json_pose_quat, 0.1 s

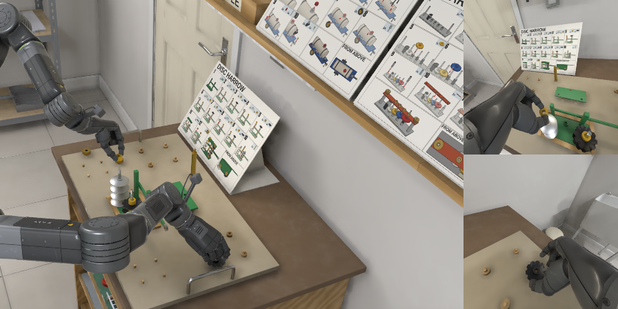R 634 -287 76, 38 18 -91, 42 -91 0, 34, tips 15 13 125, 15 81 126, 6 43 74, -10 40 66, -22 39 59. L 479 54 201, 27 -33 -90, -78 -62 0, 5, tips 15 -34 124, 15 -62 125, 7 -45 62, -10 -43 56, -22 -41 51. Base. Camera 64 -1255 1157, 43 70 -56, 88 -46 9
{"right": {"position": [0.634, -0.287, 0.076], "rotation": [0.046, -0.953, -0.213, -0.211], "gripper": 0.034, "thumb": [0.015, 0.013, 0.125], "index": [0.015, 0.081, 0.126], "middle": [0.006, 0.043, 0.074], "ring": [-0.010, 0.040, 0.066], "little": [-0.022, 0.039, 0.059]}, "left": {"position": [0.479, 0.054, 0.201], "rotation": [0.094, 0.878, -0.425, 0.197], "gripper": 0.005, "thumb": [0.015, -0.034, 0.124], "index": [0.015, -0.062, 0.125], "middle": [0.007, -0.045, 0.062], "ring": [-0.010, -0.043, 0.056], "little": [-0.022, -0.041, 0.051]}, "base": [0.000, 0.000, 0.000]}

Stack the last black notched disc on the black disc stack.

{"right": {"position": [0.634, -0.288, 0.076], "gripper": 0.035, "little": [-0.021, 0.039, 0.059]}, "left": {"position": [0.478, 0.054, 0.185], "rotation": [0.091, 0.884, -0.413, 0.198], "gripper": 0.000, "thumb": [0.016, -0.043, 0.121], "index": [0.017, -0.053, 0.122], "little": [-0.021, -0.041, 0.051]}}
